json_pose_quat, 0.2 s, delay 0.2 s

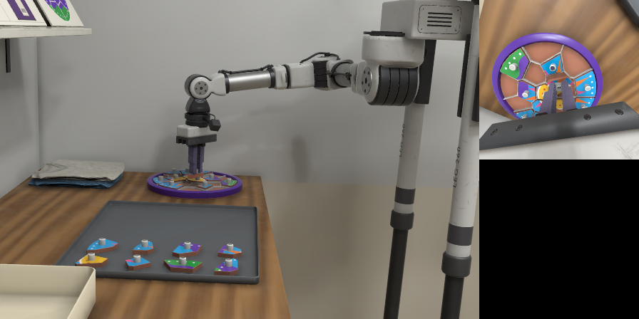R 647 -331 806, 1 0 -100, 72 69 1, 12. Base. Camera 730 1363 1184, -12 -97 -20, -99 11 4
{"arm": {"position": [0.647, -0.331, 0.806], "rotation": [0.002, 0.394, 0.919, 0.002], "gripper": 0.012}, "base": [0.000, 0.000, 0.000]}

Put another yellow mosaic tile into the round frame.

{"arm": {"position": [0.644, -0.336, 0.802], "rotation": [0.002, 0.386, 0.923, 0.001], "gripper": 0.000}}
